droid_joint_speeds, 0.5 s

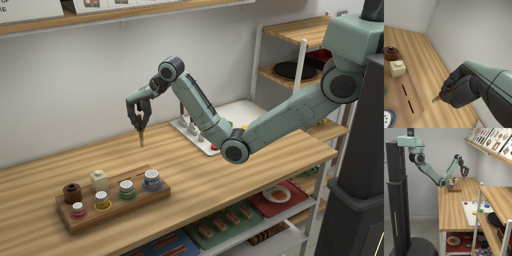R joints -46 38 103 -4 -105 4, 525 471 222, 0 -1 -100, 77 64 0, 3, tips 20 45 148, 31 64 150, 8 68 150, -14 52 68. Torso joints 638. Base. Camera -670 796 928, 79 -35 -51, -40 -92 2

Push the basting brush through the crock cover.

[-0.29, 0.24, -0.43, 0.02, 0.21, -0.02, 1.00, 0.000, 0.000, 0.000, 0.000, 0.000, 0.000, 0.000, 0.000, 0.000, 0.000, 0.000, 0.000, 0.000, 0.000, 0.000, 0.000]
